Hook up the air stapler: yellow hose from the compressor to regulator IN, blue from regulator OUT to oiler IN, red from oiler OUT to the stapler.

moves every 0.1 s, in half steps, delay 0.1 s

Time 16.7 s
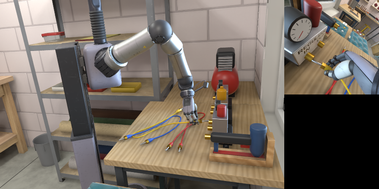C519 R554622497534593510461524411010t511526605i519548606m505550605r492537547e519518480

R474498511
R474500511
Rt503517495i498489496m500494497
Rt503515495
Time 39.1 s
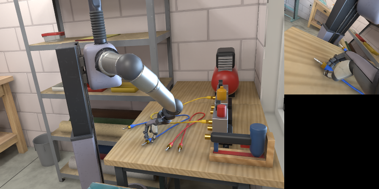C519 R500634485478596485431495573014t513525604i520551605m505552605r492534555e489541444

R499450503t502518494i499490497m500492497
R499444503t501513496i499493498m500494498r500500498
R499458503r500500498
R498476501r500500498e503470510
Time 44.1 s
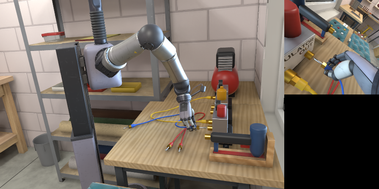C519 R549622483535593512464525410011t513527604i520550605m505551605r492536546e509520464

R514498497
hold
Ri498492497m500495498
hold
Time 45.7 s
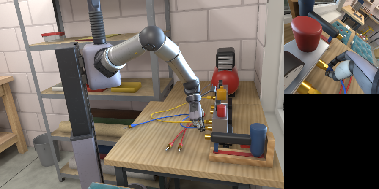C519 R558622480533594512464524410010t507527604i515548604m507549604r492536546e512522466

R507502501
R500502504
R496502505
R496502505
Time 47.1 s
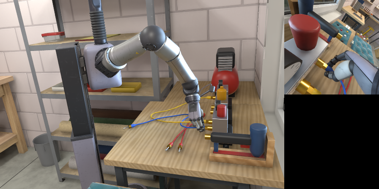C519 R558622480534593512465525410015t509524604i517551605m508553605r492536546e511522466

Rt502495500i501506500r500499504
Rt503498500i501505500m499503500r500499504
Rm499501500r500499505
Ri501502501r500499504
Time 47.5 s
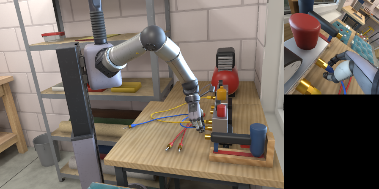C519 R558622480534593512465525410026t511519604i518557605m507558605r492535550e511522466

R493484504m499500500r500499504
R483458506i502501500
R466434513
R447422518
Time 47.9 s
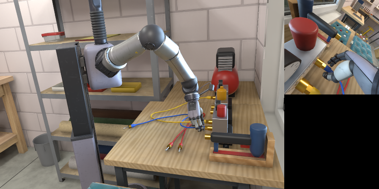C519 R557619480534593512465525410026t512520604i519558605m506558605r492534555e510521465

R428422526e440460470
R414428529
R420444528
R445464519
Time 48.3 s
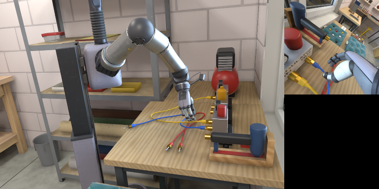C519 R546608484535593512465525410026t512520604i520558605m506558605r492534555e501514461

hold
R489494505
hold
hold
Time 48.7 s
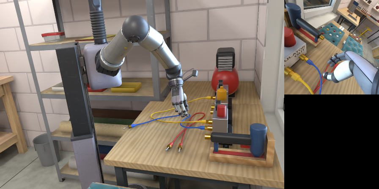C519 R541605486535593512465525410026t512520604i520559605m506558605r492534555e497512459

hold
B496502500
B485508500
B471516500
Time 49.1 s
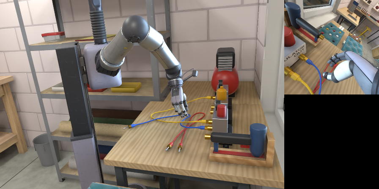C519 R540605486534593512465525410026t512520604i520559605m506558605r492534555e495512460

B461522500
B459523500
B465519501
B477512501
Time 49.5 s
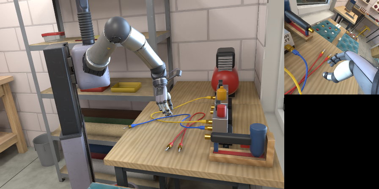C519 R522604492535593512465525410026t512520604i520559605m506558605r492534555e481511464

hold
hold
hold
hold
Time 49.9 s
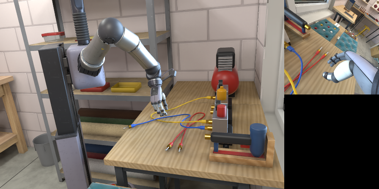C519 R520605493534593512465525410026t512520604i520559605m506558605r492534555e475512466

hold
hold
hold
hold
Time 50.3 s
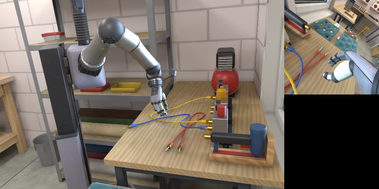C519 R519605493534593512465525410026t512520604i520559605m506558605r492534555e475512466

hold
hold
R479502498496524502500
R459506494495546503500
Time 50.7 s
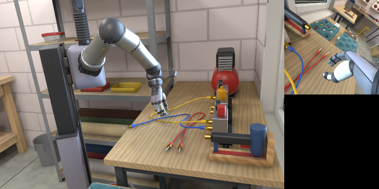C519 R519605493534593512465525410026t512520604i520559605m506558605r492534555e475512466

R442510492491566505500
R435510495492576506500
R432510499492580506500
R432510503493580508500
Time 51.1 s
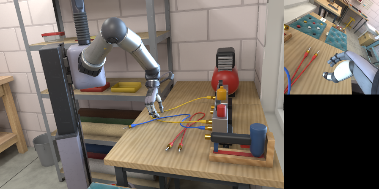C519 R511606491534594498437521425026t512520604i520559605m506558605r492534555e478512468

R431510511494580510500
R431510519494580510500
R432510530495580512500
R434510538497580511500
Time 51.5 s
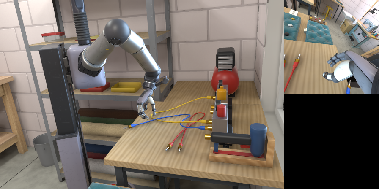C519 R501608492525595482411515457026t512520604i520559605m506558605r492534555e480513469

R439510547497580513500
R441510552499580512500
R448510560501580511500
R453510567501580511500
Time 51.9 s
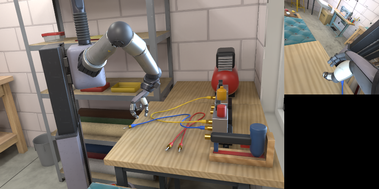C519 R490610500508596473400509502026t512520604i520559605m506558605r492534555e483516469

R461510574503580510500
R468508577504580512500
R477508582505580511500
R485508584507580510500
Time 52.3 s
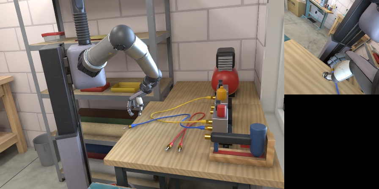C519 R485611509493596473408504538026t512520604i520559605m506558605r492534555e484519468

R492512585506580508500
R495518583508580507500
R496538567508572507500
R494556546507562505500
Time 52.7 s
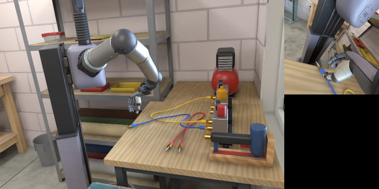C519 R483613522479596482431499573026t512520604i520559605m506558605r492534555e485522467

R495550525505542502500
R497532511
R498514505502510499500
hold
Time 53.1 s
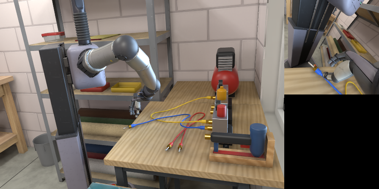C519 R482621527474596490450495586026t512520604i520559605m506558605r492534555e486528465

hold
hold
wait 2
R492524497500504500500
R486548494500508500500
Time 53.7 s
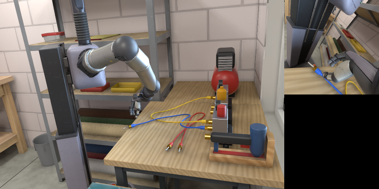C519 R482621527474596491450495587026t512520604i520559605m506558605r492534555e486528465

R482562491500510500500
R483562493
R487554496
R490546498
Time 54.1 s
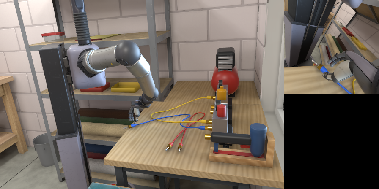C519 R479631525474596492454495589026t512520604i520559605m506558605r492534555e488534465

R496532500
hold
hold
hold
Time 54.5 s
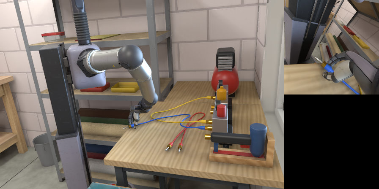C519 R479634525474596492454495589026t512520604i520559605m506558605r492534555e490536466

hold
Rt500504500i500497500m500496500
Ri500496500
R497500499t500505500m500495500
Rt500505500i500496500m500495500
R497500499500502500500t500504500i500496500
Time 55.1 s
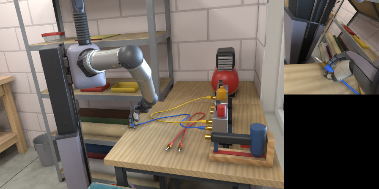C519 R479634525474596492454495589018t512524604i520555605m506554605r492534555e489536466

R498500501t500504500i500496500m499495500
Rt500499500i500496500m499495500
Rt500504499i500499500m500499500
R500498500t501512496i499496498m500496498r500500498
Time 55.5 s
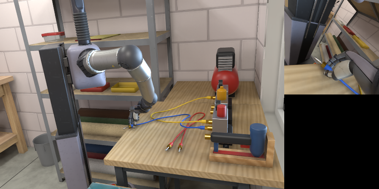C519 R479634525474596492455495589014t512525605i520552605m505551605r492534555e489536465

R500488500t502520493i499494497m500494496
R500472500t502520493i498492497m499492496r500500498
R499454503t502515495i499493498r500500498
R499444503t501512496i499494498m499494497r500500498
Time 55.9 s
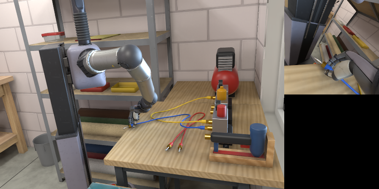C519 R479633525474596492455495589011t512528604i520552605m506551605r492534553e488536465

R499454503r500500498
Rr500500498
R498488501m500494498r500500498
hold
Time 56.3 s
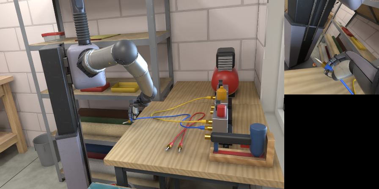C519 R479626525474596492455495589011t512528604i520552605m505551605r492534551e485531463

Rr500501498
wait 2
Rm500493497r500501499
hold
R502500504
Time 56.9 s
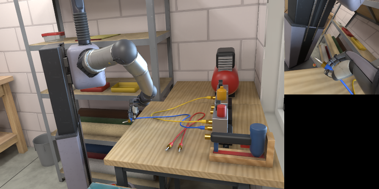C519 R479626525474596492455495589011t512528604i520552605m505551605r492536548e485531463

hold
hold
hold
hold
R522480495499484498500
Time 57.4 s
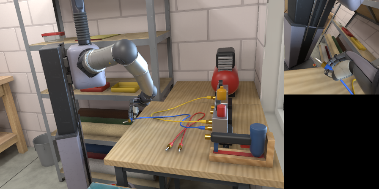C519 R479626525474596492455495589011t512528604i520552605m506551605r492536547e485531463

R544464489496470497500
R557458489495456496500
R555464490494450496500
R546474492494446496500
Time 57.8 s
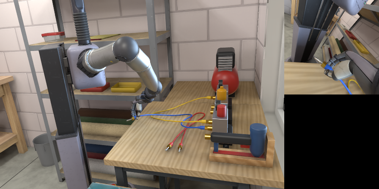C519 R486621523478597486439497579011t512528604i520552605m506551605r492536547e488528467

R539482493494446496500
R535488493494446496500
R533490494494446496500
R531492495495444496500
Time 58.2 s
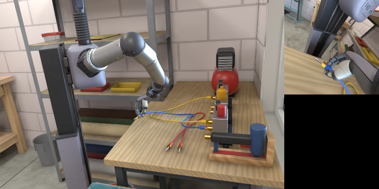C519 R491619522484596479422500562011t512528604i520552605m506551605r492536547e492526473

R531490495495444494500
R531492495496444493500
R532492497496446493500
R535492498496446493500
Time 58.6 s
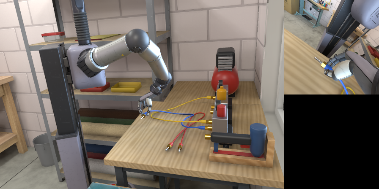C519 R497618520494596473407504537011t512528604i520552605m506551605r492536547e497524480

R538492501496446493500
R539492502496446493500
R543494505498446492500
R547494508498446492500
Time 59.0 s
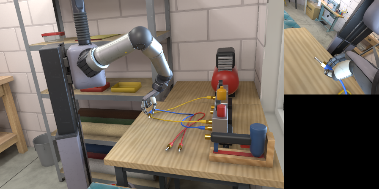C519 R503617520505596471401508509011t512528604i520552605m506551605r492536547e499523487

R550494510500444491500
R556494514500444491500
R560494516500444491500
R564496519500446491500
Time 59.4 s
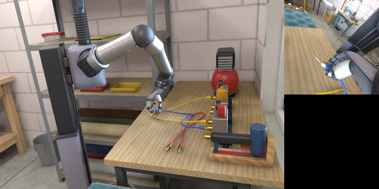C519 R511616521517595474403512480011t512528604i520552605m506551605r492536547e502521493

R567496522502446490500
R568498523502446490500
R568498523502446490500
R572498526504446491500
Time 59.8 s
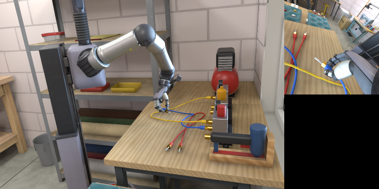C519 R523616525529594483415517451011t512528604i520552605m506551605r492536547e504521500

R573498528504446491500
R576498531506446490500
R579500531506446490500
R582500537510446488500
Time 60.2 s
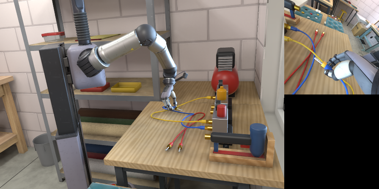C519 R534616528536593493430522432011t512528604i520552605m506551605r492536547e505522503

R587502543511446487500
R593504549513446486500t502511496
R595508550514448488500t502513496i499493498m499492496
R593518542513456491500t502516495i499492498m499491496
